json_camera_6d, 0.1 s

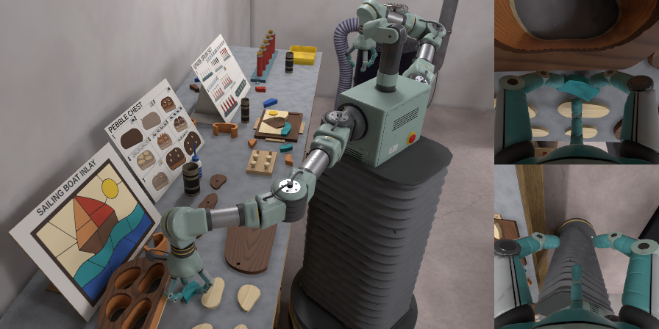R 486 -415 1985, 0 83 55, 84 30 -45, 55, tips 0 -35 137, 31 18 137, -31 18 137. L -159 339 1238, 0 83 55, -35 -52 78, 42, tips 0 29 133, 25 -14 133, -25 -14 133. Base. Camera 981, 0 -83 -55
{"right": {"position": [0.486, -0.415, 1.985], "rotation": [0.537, -0.468, 0.701, 0.843, 0.295, -0.449], "gripper": 0.055, "thumb": [0.000, -0.035, 0.137], "index": [0.031, 0.018, 0.137], "middle": [-0.031, 0.018, 0.137]}, "left": {"position": [-0.159, 0.339, 1.238], "rotation": [-0.937, 0.194, -0.291, -0.350, -0.518, 0.780], "gripper": 0.042, "thumb": [0.000, 0.029, 0.133], "index": [0.025, -0.014, 0.133], "middle": [-0.025, -0.014, 0.133]}, "base": [0.000, 0.000, 0.000]}

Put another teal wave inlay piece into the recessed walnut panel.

{"right": {"position": [0.486, -0.415, 1.986], "rotation": [0.537, -0.467, 0.702, 0.843, 0.296, -0.448], "gripper": 0.055, "thumb": [0.000, -0.035, 0.137], "index": [0.031, 0.018, 0.137], "middle": [-0.031, 0.018, 0.137]}, "left": {"position": [-0.159, 0.338, 1.238], "rotation": [-0.937, 0.194, -0.291, -0.350, -0.518, 0.780], "gripper": 0.035, "thumb": [0.000, 0.023, 0.133], "index": [0.021, -0.012, 0.133], "middle": [-0.021, -0.012, 0.133]}, "base": [0.000, 0.000, 0.000]}
